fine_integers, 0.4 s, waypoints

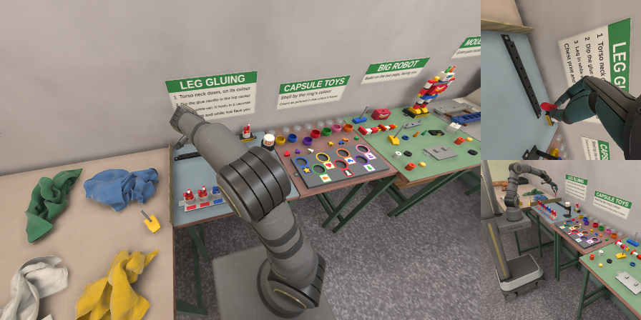R 560 119 981, 6 -45 -89, 99 14 0, 1, tips 13 29 105, 14 49 105, 6 37 57. Base. Head -15 48. Camera 16 139 1442, 65 -17 -74, -26 -97 0
56004,11922,98090,18070,20759,-4390,120,1273,2925,10475,1376,4875,10534,575,3735,5680,0,0,0,-2635,8391

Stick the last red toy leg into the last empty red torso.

47467,9269,98099,23383,15922,-5666,27,1363,3391,10352,1421,4426,10462,575,3741,5677,13,6,0,-2630,8385
